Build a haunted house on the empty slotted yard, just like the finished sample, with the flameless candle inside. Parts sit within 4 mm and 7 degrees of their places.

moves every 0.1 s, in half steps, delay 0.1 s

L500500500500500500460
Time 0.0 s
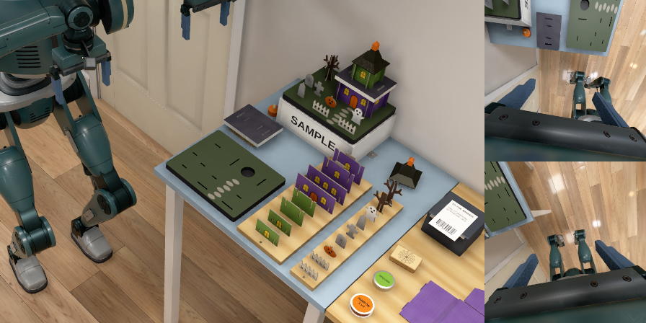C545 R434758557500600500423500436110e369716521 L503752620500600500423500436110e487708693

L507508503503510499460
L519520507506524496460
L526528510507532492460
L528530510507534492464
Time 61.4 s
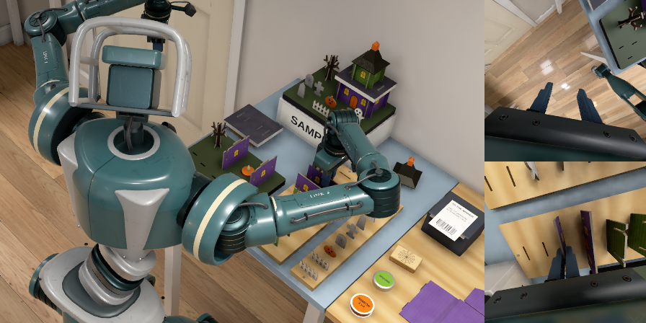C545 R587821554499600500431500428003e595747482 L471781628500600500499500400048e404750604

R500498500
R500484500
R500466500
R492444504
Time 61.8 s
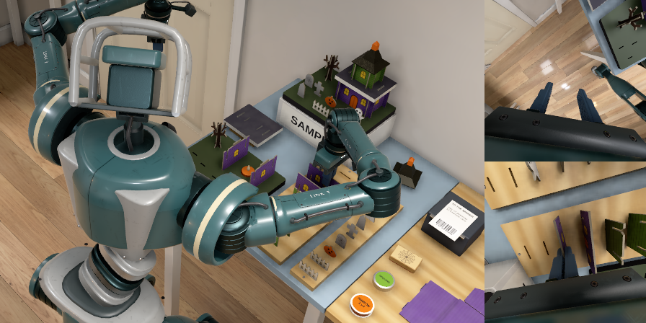C545 R587818554500600500431500428002e595746481 L472781628500600500499500400048e404750604

R479428509e492460504
R452430520e488462521
R427442530e482466536
R413460538e477472549
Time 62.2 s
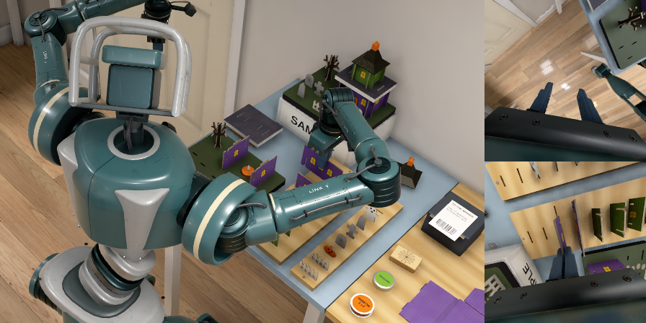C545 R580804557500600500431500428002e593740483 L471781628500600500499500400048e404750604

R407472542
R403478543
R406478540
R409480539
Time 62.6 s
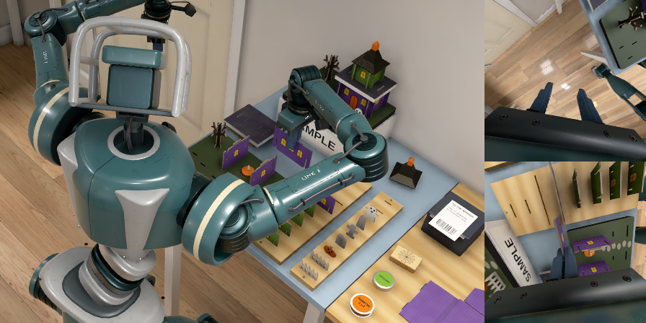C545 R560798566500600500431500428002e587735495 L471781628500600500499500400048e404750604

R418488536
R438500528
R461512518
R482510508
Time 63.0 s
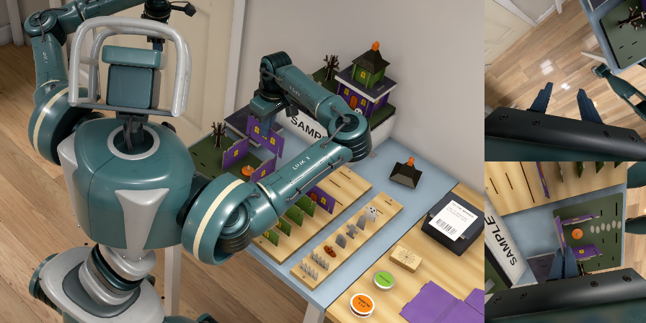C545 R544797573500600500431500428002e580733506 L471781628500600500499500400048e404750604

hold
hold
hold
R500504500
R500506500
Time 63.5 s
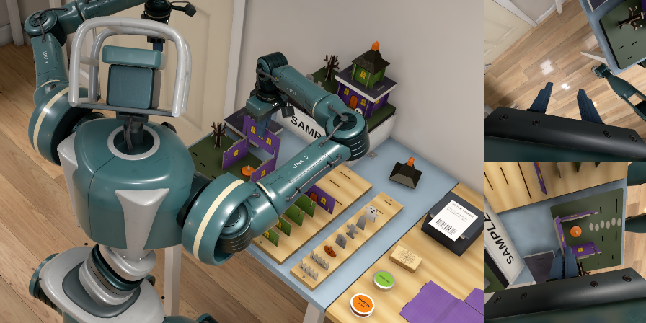C545 R542797573499600500431500428002e579733508 L471781628500600500499500400048e404750604

R502510501
R502516501
R500528500
R500542500
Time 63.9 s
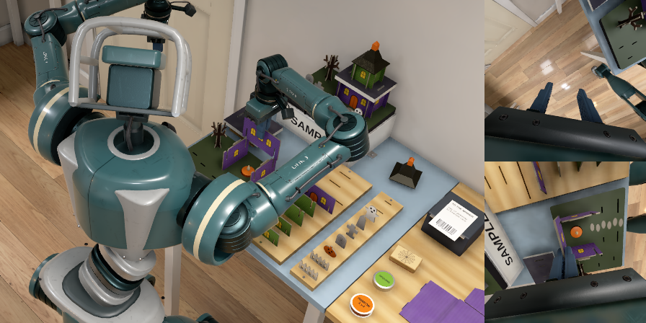C545 R543800573499600500431500428002e579734508 L471781628500600500499500400048e404750604

R500558500
R500566500e501524509
R500558500
R500542500
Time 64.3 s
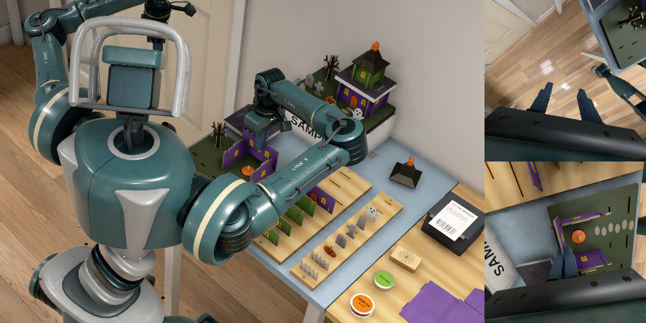C545 R543811573499600500431499428002e579739510 L472781628500600500499500400048e404750604

R500522500
hold
hold
hold
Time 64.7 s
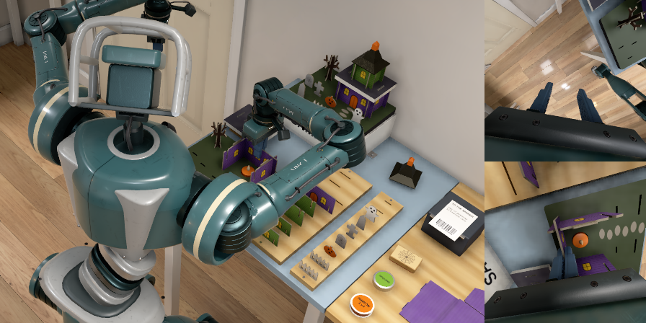C545 R542817573500600500431500428002e579742511 L471781628500600500499500400048e404750604

R500504500500500500514
hold
hold
hold
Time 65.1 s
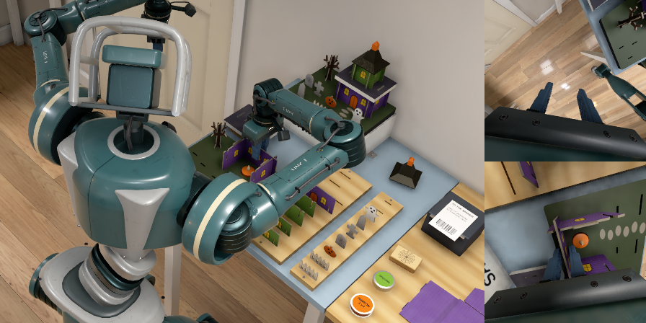C545 R542817573499600500431500428016e579742511 L471781628500600500499500400048e404750604

R500486500
R500466500
R503442499
R509424493
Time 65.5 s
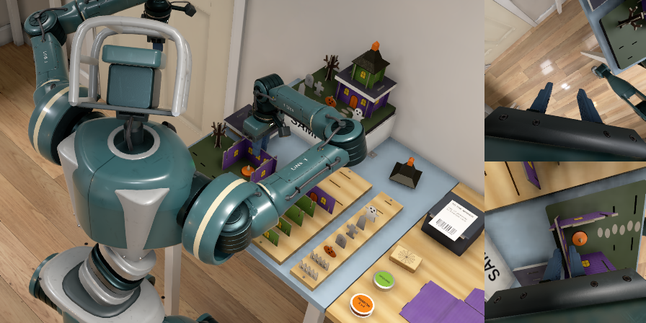C545 R542812573500600500431500428016e579740510 L471781628500600500499500400048e404750604

R527430478
R551458459
R572488446
R577510441
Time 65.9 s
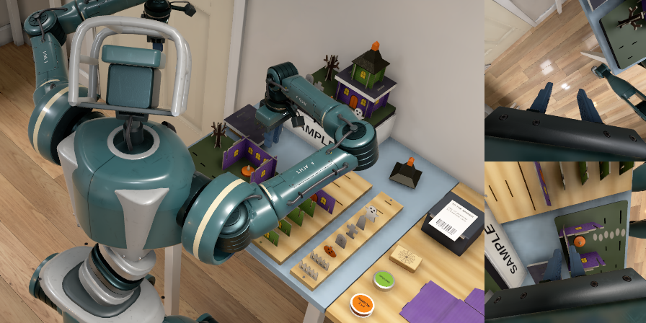C545 R551800567500600500431500428016e583735502 L471781628500600500499500400048e404750604

R580522440e537512424
R578526439e531510424
R575526443
R572526446
